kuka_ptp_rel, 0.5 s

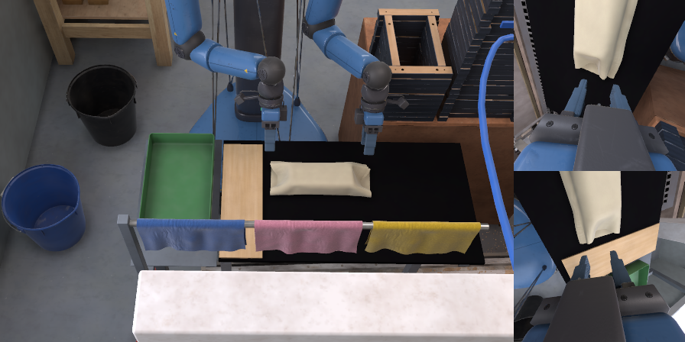R joints -52 -4 118 -20 -97 -43, 372 33 110, 43 0 -90, 90 -1 43, 40. L joints 26 -18 131 10 -91 -115, 376 317 105, 41 0 -91, -91 1 -41, 46. Torso joints 555. Base. Camera 1361 -18 1542, -53 1 -85, 0 100 1

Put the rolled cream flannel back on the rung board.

R: PTP_REL {A1 7.20, A2 -6.56, A3 7.93, A4 -3.05, A5 6.75, A6 -7.26}
L: PTP_REL {A1 -12.98, A2 7.67, A3 -5.70, A4 -6.46, A5 -8.36, A6 12.48}
L: GRIP(66.6)
